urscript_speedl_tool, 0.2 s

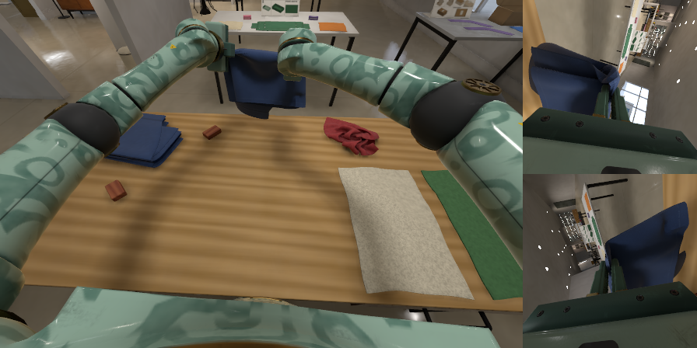R 99 243 629, 12 38 92, -5 93 -38, 8. L -100 242 679, 23 38 90, 10 -93 37, 7. Base. Camera 1422, 0 80 60, 100 0 0

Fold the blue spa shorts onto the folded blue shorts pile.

speedl(in_tool([0.000, 0.000, 0.000, 0.00, 0.00, 0.00]), a=5) # right
rq_move(236) # right
speedl(in_tool([0.000, 0.000, 0.000, 0.00, 0.00, 0.00]), a=5) # left
rq_move(241) # left
set_base([0.012, 0.194, 0.01])
